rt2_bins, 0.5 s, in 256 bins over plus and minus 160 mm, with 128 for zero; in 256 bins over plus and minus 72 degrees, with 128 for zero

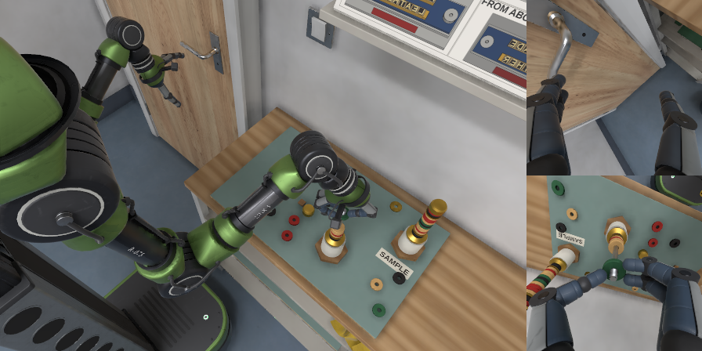R 482 -407 1027, 13 -1 -99, -41 91 -6, 20, tips 0 -18 128, 12 19 131, -12 19 131. L 530 258 998, 64 10 -76, -61 -53 -59, 126, tips 0 75 145, 12 -74 147, -12 -74 147. Base. Camera 80 -552 1775, 39 39 -83, 68 -73 -2

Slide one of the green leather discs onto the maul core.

0 128 128 103 143 112 129 245 128 128 128 128 128 128 128 128 128 128 128 128 128 128 128 0 128 128 128 128 128 128 128 128 128 128 128 128
